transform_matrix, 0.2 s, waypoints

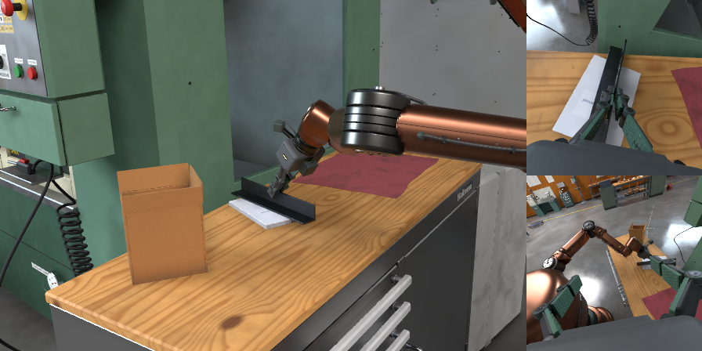R 508 -99 494, 2 88 -47, 100 -1 3, 138. L 806 247 54, 64 -10 -77, -16 -99 0, 4. Camera -146 1268 539, 66 -68 -30, -73 -69 -4
right matrix: -0.021 0.999 0.024 0.508 0.467 -0.012 0.884 -0.099 0.884 0.030 -0.467 0.494; gripper: 0.138
left matrix: 0.756 -0.157 0.636 0.806 -0.120 -0.988 -0.101 0.247 0.644 0.000 -0.765 0.054; gripper: 0.004

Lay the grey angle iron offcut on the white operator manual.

right matrix: -0.022 0.999 0.024 0.507 0.467 -0.011 0.884 -0.099 0.884 0.031 -0.466 0.494
left matrix: 0.756 -0.158 0.635 0.806 -0.121 -0.987 -0.102 0.246 0.644 0.000 -0.765 0.054; gripper: 0.020
